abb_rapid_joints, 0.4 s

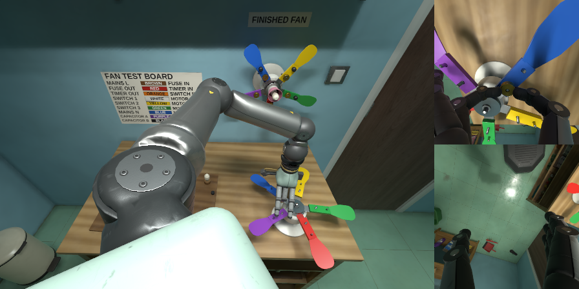R joints -38 143 49 102 -77 37 54, 522 -270 453, 0 0 -100, 0 100 0, 126, tips 0 -75 145, 23 74 147, 0 74 147, -23 74 147. L joints 82 56 -103 92 -69 -2 -1, 511 352 118, -3 -6 -100, 60 80 -6, 17, tips 0 19 129, 23 -102 129, 0 -15 129, -23 -103 129. Torso joints 870. Base. Head 64 42. Camera 93 75 783, 32 66 -67, 90 -44 0
T_ROB_R: MoveAbsJ [-38.5,142.8,49.0,101.5,-77.4,36.9,53.8], vmax, fine, tool0;
T_ROB_R: g_MoveTo 126.1;
T_ROB_R: Set_thumb [0.0,-75.3,145.1];
T_ROB_R: Set_index [23.0,73.6,146.7];
T_ROB_R: Set_middle [0.0,73.6,146.7];
T_ROB_R: Set_ring [-23.0,73.6,146.7];
T_ROB_L: MoveAbsJ [82.0,55.8,-103.2,91.7,-69.4,-1.7,-1.1], vmax, fine, tool0;
T_ROB_L: g_MoveTo 16.5;
T_ROB_L: Set_thumb [0.0,19.1,129.0];
T_ROB_L: Set_index [23.0,-101.9,129.0];
T_ROB_L: Set_middle [0.0,-15.2,129.1];
T_ROB_L: Set_ring [-23.0,-103.0,128.8];
Set_torso [869.9];
Set_base [0.0,0.0,0.0];
Set_head [63.8,42.3];

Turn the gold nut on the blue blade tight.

T_ROB_R: MoveAbsJ [-38.8,142.5,49.0,102.0,-77.0,36.3,54.2], vmax, fine, tool0;
T_ROB_L: MoveAbsJ [86.2,52.4,-110.8,90.8,-68.6,-0.5,-51.8], vmax, fine, tool0;
T_ROB_L: g_MoveTo 1.5;
T_ROB_L: Set_thumb [0.0,4.7,120.9];
T_ROB_L: Set_index [23.0,-102.0,128.9];
T_ROB_L: Set_middle [0.0,4.7,117.1];
T_ROB_L: Set_ring [-23.0,-103.3,129.0];
Set_torso [874.5];
Set_base [-0.1,0.0,0.0];
